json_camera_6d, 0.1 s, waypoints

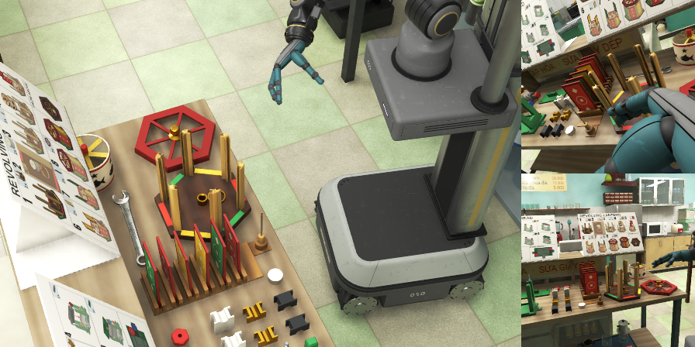R 84 -184 1786, 40 89 -22, -91 40 -6, 81, tips 13 -10 103, 18 89 104, 3 90 105. Base. Camera 1507, 1 -62 -78
{"arm": {"position": [0.084, -0.184, 1.786], "rotation": [-0.036, -0.222, -0.974, -0.914, 0.401, -0.057], "gripper": 0.081, "thumb": [0.013, -0.010, 0.103], "index": [0.018, 0.089, 0.104], "middle": [0.003, 0.090, 0.105]}, "base": [0.000, 0.000, 0.000]}

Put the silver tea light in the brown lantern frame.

{"arm": {"position": [0.095, -0.125, 1.795], "rotation": [0.117, -0.038, -0.992, -0.853, 0.509, -0.120], "gripper": 0.081, "thumb": [0.013, -0.010, 0.103], "index": [0.018, 0.089, 0.104], "middle": [0.003, 0.090, 0.105]}, "base": [0.000, 0.000, 0.000]}
